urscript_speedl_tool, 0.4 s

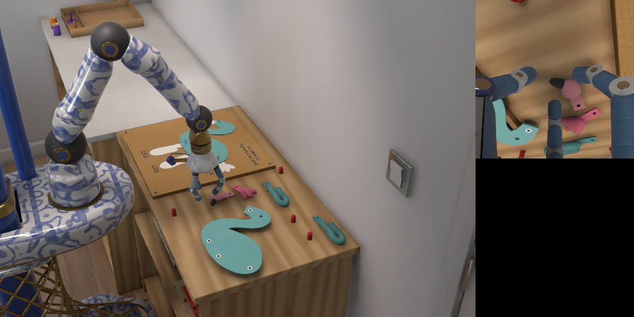R -118 1095 1442, 1 100 1, 47 -1 88, 47, tips 0 -32 146, 27 16 147, -27 16 147. Base. Camera 1151, -1 56 83, 100 2 0

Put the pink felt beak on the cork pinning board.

speedl(in_tool([-0.031, 0.079, -0.005, 0.01, -0.01, 1.11]), a=5)
rq_move(170)
set_thumb([0.000, 0.000, 0.000])
set_index([0.000, 0.000, 0.000])
set_middle([0.000, 0.000, 0.000])
set_base([0.000, 0.000, 0.000])
